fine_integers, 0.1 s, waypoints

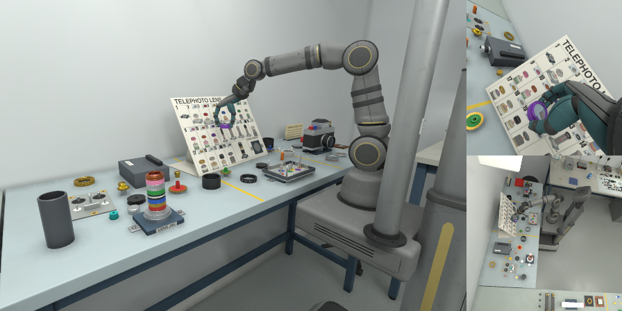R 496 205 174, 0 0 -100, 89 45 0, 34, tips 13 15 105, 20 61 105, 6 61 105. Base. Camera -228 772 314, 74 -62 -27, -64 -77 2
49575,20510,17352,16410,26730,8,3365,1305,1462,10465,2008,6111,10532,563,6064,10513,0,0,0

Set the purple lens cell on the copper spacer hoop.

42909,30316,17349,14650,27789,110,2001,1388,2883,10169,1918,5395,10406,537,5462,10390,-2,7,0
